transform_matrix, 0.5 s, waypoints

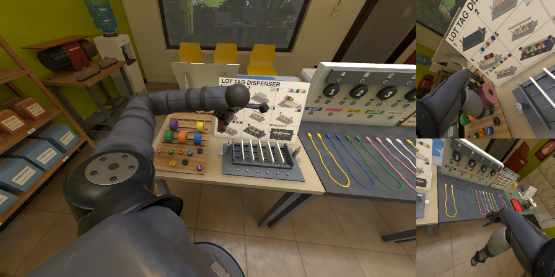R 532 -256 365, 0 0 -100, 100 0 0, 96, tips 15 -12 123, 21 106 124, 4 106 125, -13 107 122, -28 104 102. L 475 351 148, -14 15 -98, -72 -69 0, 33, tips 14 -16 124, 16 -83 125, 6 -45 63, -10 -42 56, -22 -42 51. Base. Head 46 45. Camera 106 58 541, 49 50 -71, 72 -70 0
right matrix: 0.001 1.000 -0.001 0.532 1.000 -0.001 0.000 -0.256 0.000 -0.001 -1.000 0.365; gripper: 0.096; thumb: 0.015 -0.012 0.123; index: 0.021 0.106 0.124; middle: 0.004 0.106 0.125; ring: -0.013 0.107 0.122; little: -0.028 0.104 0.102
left matrix: 0.681 -0.720 -0.136 0.475 -0.705 -0.694 0.146 0.351 -0.200 -0.004 -0.980 0.148; gripper: 0.033; thumb: 0.014 -0.016 0.124; index: 0.016 -0.083 0.125; middle: 0.006 -0.045 0.063; ring: -0.010 -0.042 0.056; little: -0.022 -0.042 0.051
base: 0.000 0.000 0.000
head: 0.802 0.794

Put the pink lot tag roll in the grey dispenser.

right matrix: 0.001 1.000 -0.001 0.532 1.000 -0.001 0.001 -0.256 0.001 -0.001 -1.000 0.365
left matrix: 0.680 -0.721 -0.137 0.495 -0.706 -0.693 0.142 0.264 -0.197 0.001 -0.980 0.117; gripper: 0.017; thumb: 0.014 -0.035 0.121; index: 0.017 -0.063 0.123; middle: 0.007 -0.044 0.064; ring: -0.010 -0.043 0.056; little: -0.021 -0.041 0.052
head: 0.799 0.794
